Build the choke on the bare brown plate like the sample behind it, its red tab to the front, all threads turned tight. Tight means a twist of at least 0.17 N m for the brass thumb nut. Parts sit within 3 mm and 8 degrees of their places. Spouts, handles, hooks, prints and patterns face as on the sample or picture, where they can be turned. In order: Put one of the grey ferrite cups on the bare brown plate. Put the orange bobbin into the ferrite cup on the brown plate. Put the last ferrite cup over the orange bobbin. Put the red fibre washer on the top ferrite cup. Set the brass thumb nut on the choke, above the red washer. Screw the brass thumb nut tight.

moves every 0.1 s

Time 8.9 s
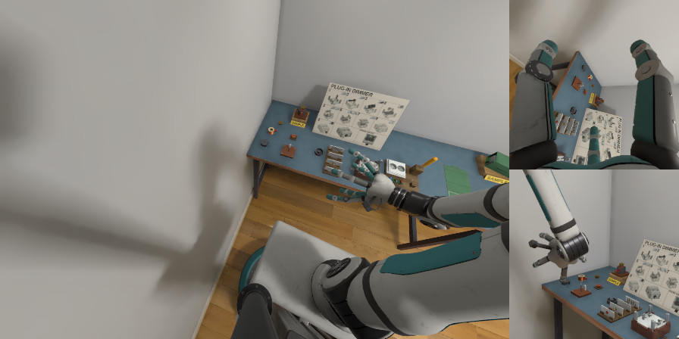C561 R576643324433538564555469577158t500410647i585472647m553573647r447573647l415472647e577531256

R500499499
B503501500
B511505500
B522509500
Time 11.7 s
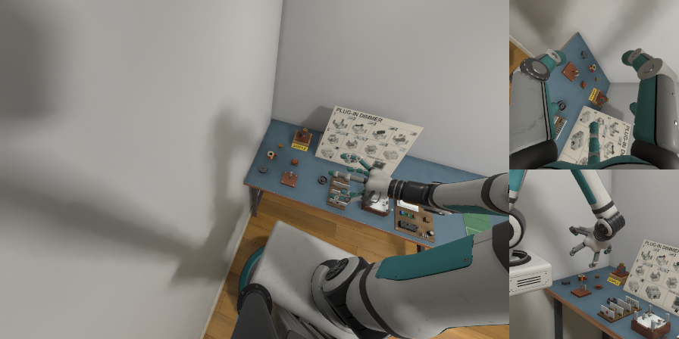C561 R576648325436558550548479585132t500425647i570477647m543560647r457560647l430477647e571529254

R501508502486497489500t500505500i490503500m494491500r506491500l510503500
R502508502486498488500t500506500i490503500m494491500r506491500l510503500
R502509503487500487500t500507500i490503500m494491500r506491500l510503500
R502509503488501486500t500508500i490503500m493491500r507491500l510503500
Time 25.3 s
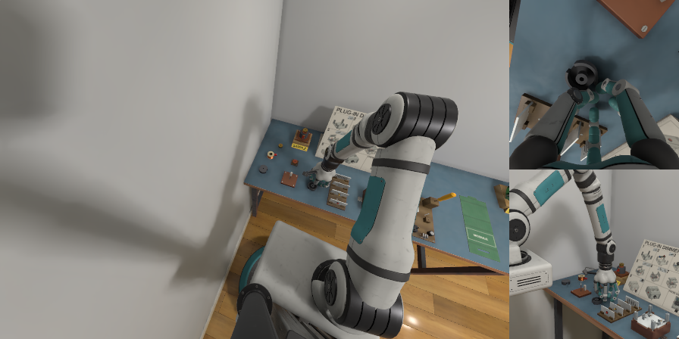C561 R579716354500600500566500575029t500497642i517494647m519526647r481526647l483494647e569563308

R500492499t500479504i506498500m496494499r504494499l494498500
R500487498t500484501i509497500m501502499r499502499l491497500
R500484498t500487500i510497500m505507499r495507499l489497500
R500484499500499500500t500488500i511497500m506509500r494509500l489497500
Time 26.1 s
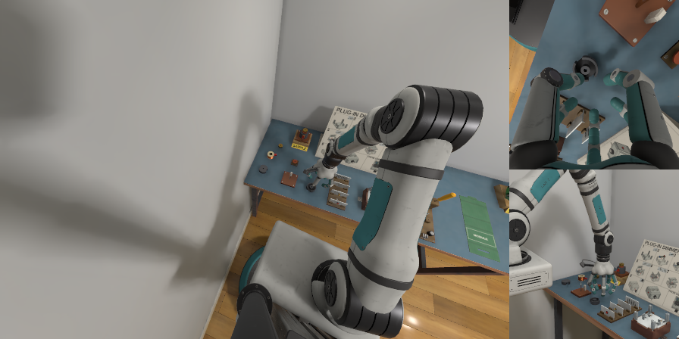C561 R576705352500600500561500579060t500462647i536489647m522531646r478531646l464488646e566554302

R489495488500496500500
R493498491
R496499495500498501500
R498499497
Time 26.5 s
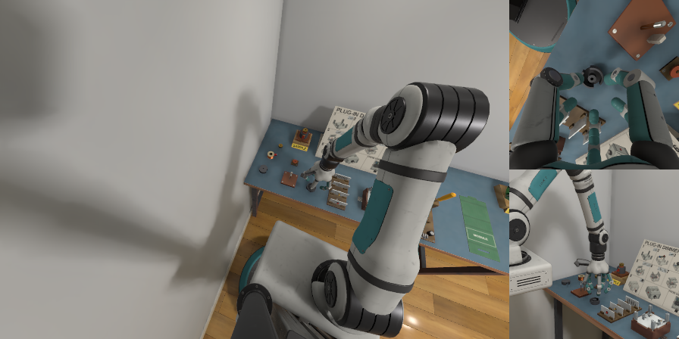C561 R573704348500600500557500582062t500461647i536488647m523531647r477531647l463488646e564552300

R500499498500500500500
hold
hold
hold
R500500498500501500500
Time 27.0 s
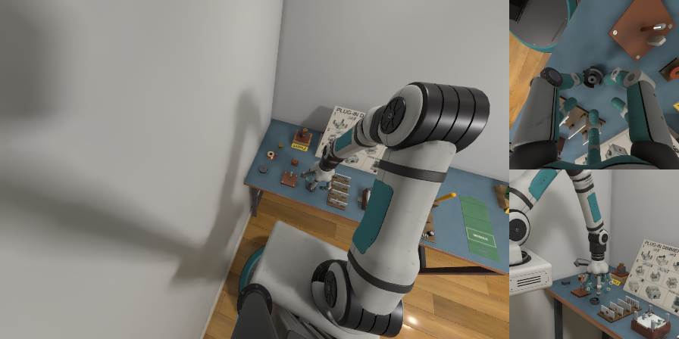C561 R573704348500600500557500582062t500461647i536488647m523531647r477531647l463488646e564552300

R499501497500503500500
R498503496500506500500
R497507495500507500500
R497513496500506500500
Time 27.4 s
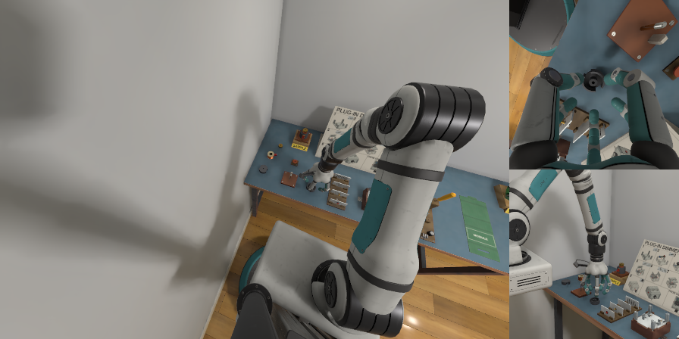C561 R572705347500600500562500578062t500461647i536488647m523531647r477531647l463488646e564553301

R498518497500505500500
R499520498
R500517498
R501512498
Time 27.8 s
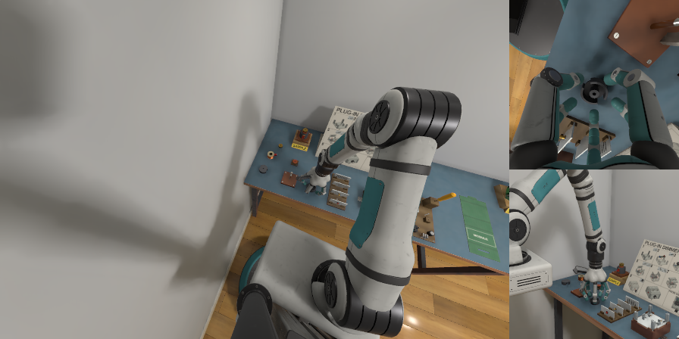C561 R571715346500600500567500574062t500461647i536488647m523531647r477531647l463488646e564558306

R501507499
R500502499
hold
hold
hold
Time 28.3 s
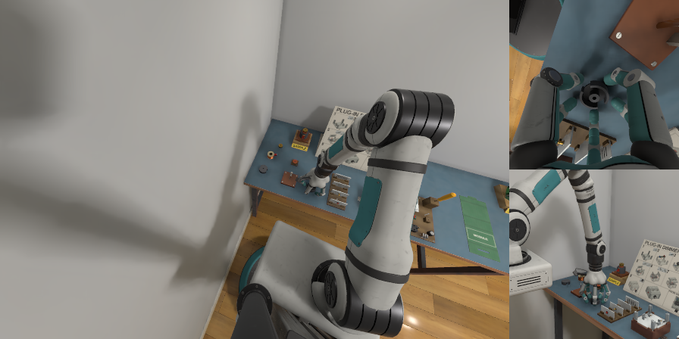C561 R571717346500600500567500574062t500461647i536488647m523531647r477531647l463488646e564560307

hold
Ri495502501m496495501r504495501l505502501
hold
Ri494502500m496495500r504495500l505502501
Ri492502499m496495499r504495499l507502500
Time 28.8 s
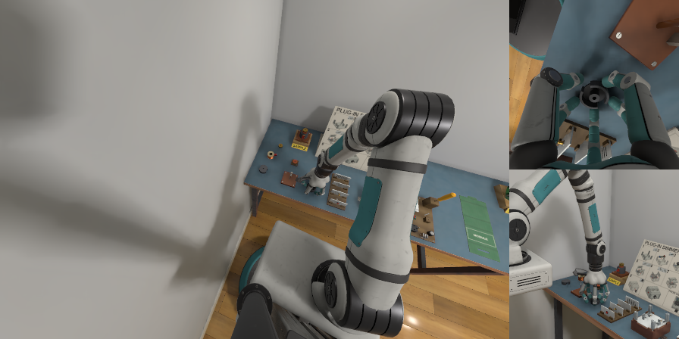C561 R571717346500600500567500574054t500461647i532490648m519527647r481527647l468489647e564560307

Rl507502499
hold
Ri494502499m499498500r502497500l507502499
Ri492503498m498496499r503495499l508503498
Ri491503498m497495499r504494499l509504498
Ri490503497m496494499r504493498l511504496
Ri489504496m496494498r504493497
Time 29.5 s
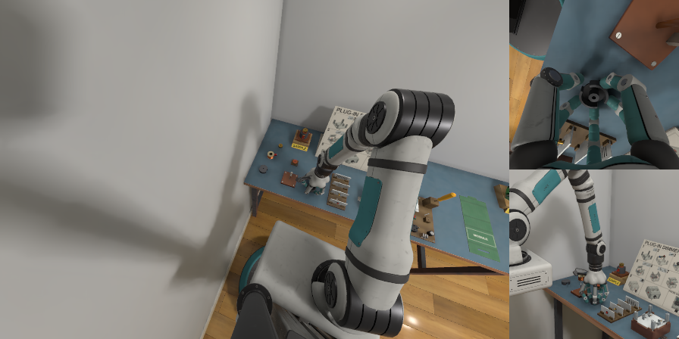C561 R571716347500600500567500574048t500461647i528490648m517523648r483523648l472490648e564560307

Rm495494497r504494497l511505496
hold
hold
hold
R501496499
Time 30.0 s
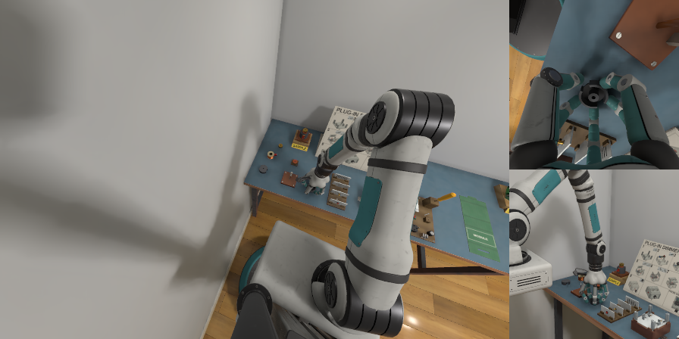C561 R571716346500600500567500574048t500461647i528490648m517523647r483523647l472490648e564560307

R501491499
R500488499
R500486499
R500483499500497500500
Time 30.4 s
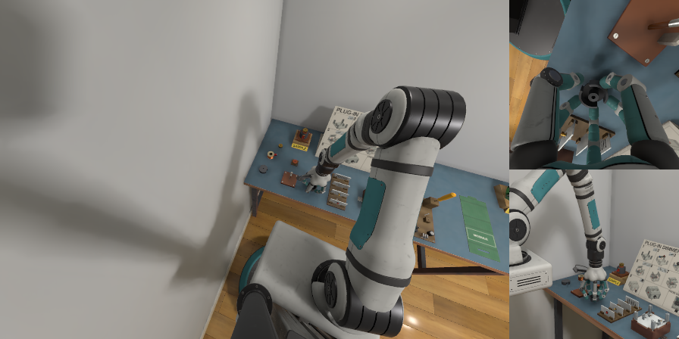C561 R571711346500600500566500575048t500461647i528490648m517522647r483523647l472490649e564557305

R500481500500494500500
R497479500500491500500
R495477501500489500500
R492480502500488500500
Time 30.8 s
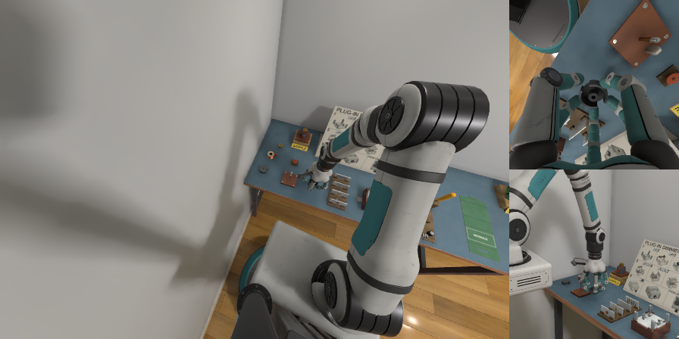C561 R569702347500600500555500584048t500461647i528490648m517522647r483523647l472490649e562551299

R490485504500488500500
R491491504500490500500
R492495504500493501500
R494498502500495501500
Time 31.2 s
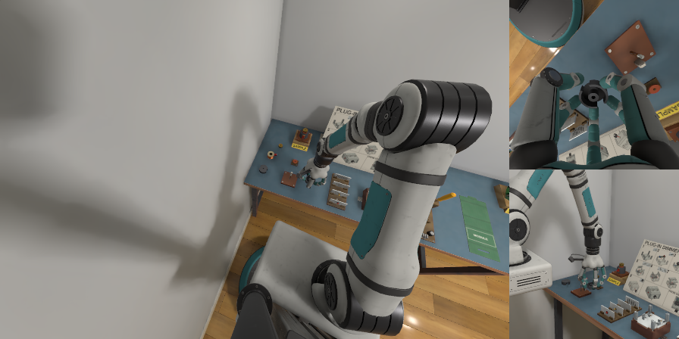C561 R565699349500600500543500590048t500461647i528490648m517522647r483523647l472490649e560549297

R496499500500497500500
hold
hold
hold
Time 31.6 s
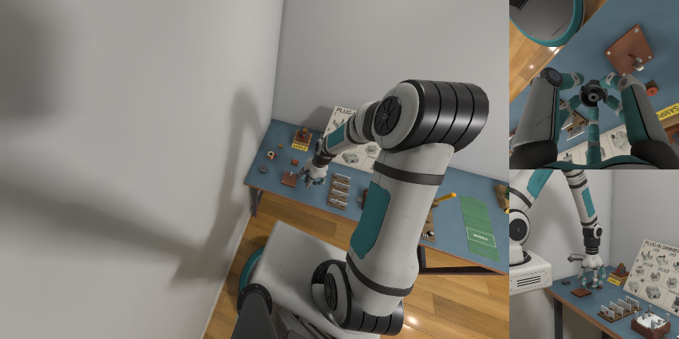C561 R564699350500600500541500591048t500461647i528490648m517522647r483523647l472490649e559549298

R500495499
R499491500500499500500
R494487502500498500500
R488484505499498500500
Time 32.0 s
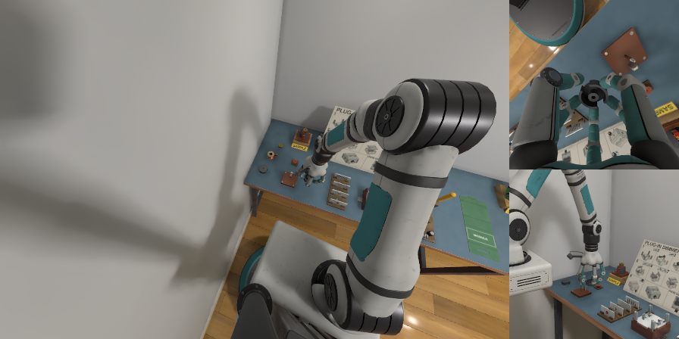C561 R563696350500600499540500592048t500461647i528490648m517522647r483523647l472490649e558547296

R482486508499498500500
R478490509499497501500
R481495508499498501500
R486497506499499500500
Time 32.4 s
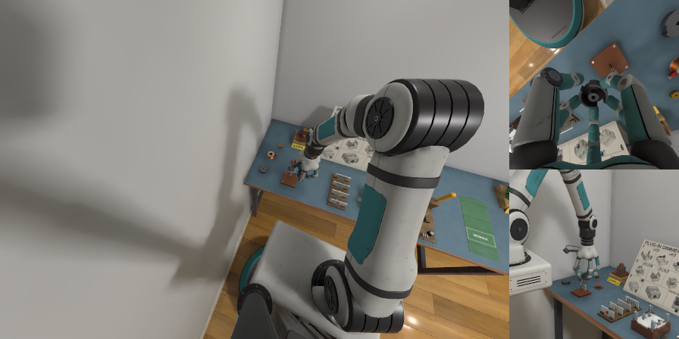C561 R554692355500600497536502593048t500461647i528490648m517522647r483523647l472490649e554547295

R491498504
R494499501
R497499500
R498498500
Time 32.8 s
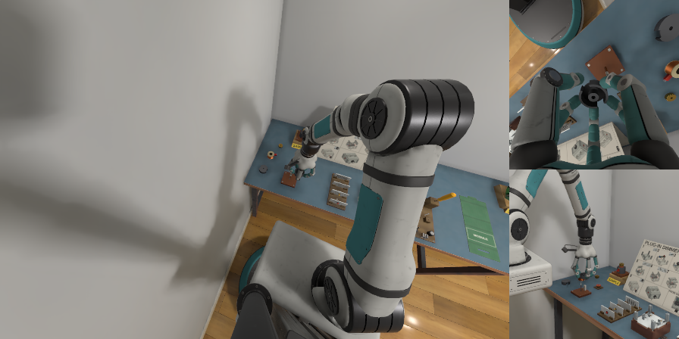C561 R551692356500600497536503593048t500461647i528490648m517522647r483523647l472490649e552547296

R499498500500499501500
hold
R501499499500500500500
R501499498
hold
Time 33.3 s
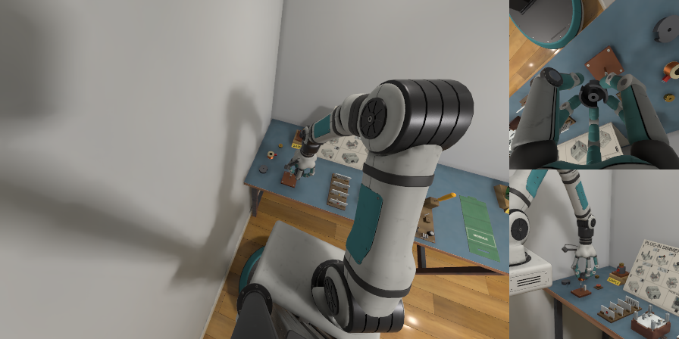C561 R551691356500600497535503593048t500461647i528490648m517522647r483523647l472490649e552547296

hold
R501499499
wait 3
R497501500
R493504502
